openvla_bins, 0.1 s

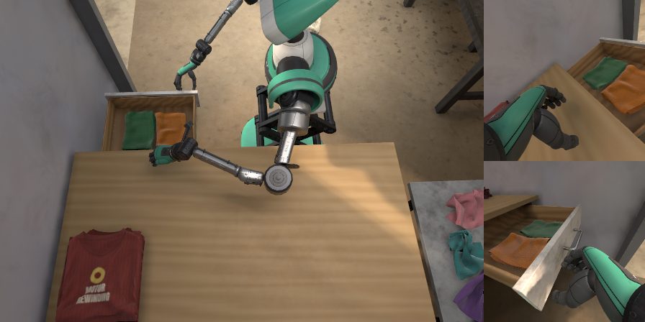R -276 -361 1739, 6 89 45, -100 8 -4, 51, tips 15 14 125, 21 80 126, 4 80 125, -13 80 122, -28 82 110. L -296 -13 1391, -4 31 95, 99 15 -1, 72, tips 15 -3 124, 21 -91 125, 4 -90 125, -12 -91 122, -28 -92 108. Base. Camera 2176, 0 -40 -92

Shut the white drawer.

128 130 130 128 128 128 135 128 128 128 128 128 128 128 128 128 128 128 128 128 128 128 129 130 127 128 128 128 193 128 128 128 128 128 128 128 128 128 128 128 128 128 128 128 128 128 128
